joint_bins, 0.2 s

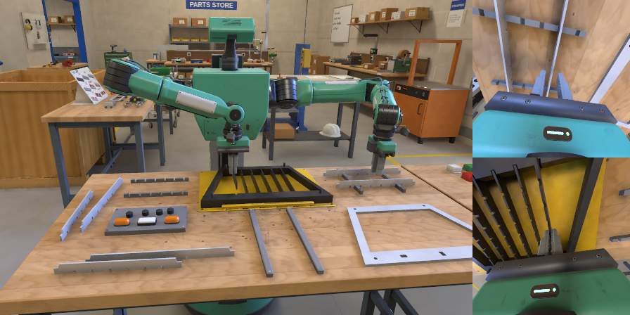R joints 108 20 -109 121 -84 71 -83, 430 -19 63, 4 0 -100, 1 -100 0, 3. L joints 121 84 -125 111 92 -85 -65, 470 506 60, 1 -1 -100, 100 0 1, 24. Torso joints 586. Base. Camera 1516 -127 509, -93 10 -34, 11 99 1

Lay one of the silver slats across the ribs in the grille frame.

127 127 127 128 127 127 128 0 128 128 128 128 128 128 128 56 128 128 128 128
